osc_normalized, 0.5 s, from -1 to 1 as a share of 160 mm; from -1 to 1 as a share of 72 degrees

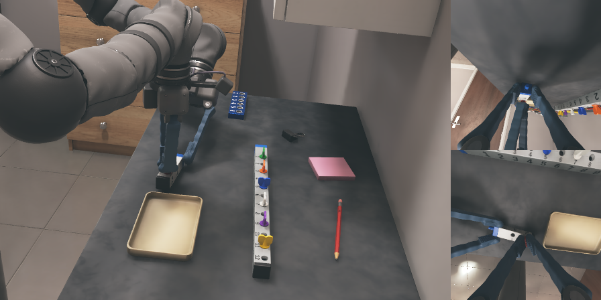R 432 7 46, 0 -1 -100, 35 -94 1, 2. L 437 85 24, -6 -71 -70, 100 -9 0, 24. Camera 587 -799 525, -6 88 -47, 99 11 8

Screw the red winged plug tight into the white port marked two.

[0.001, 0.001, -0.002, 0.003, -0.005, -0.831, 1.00, 0.000, 0.000, 0.000, 0.000, 0.000, 0.000, 1.00]
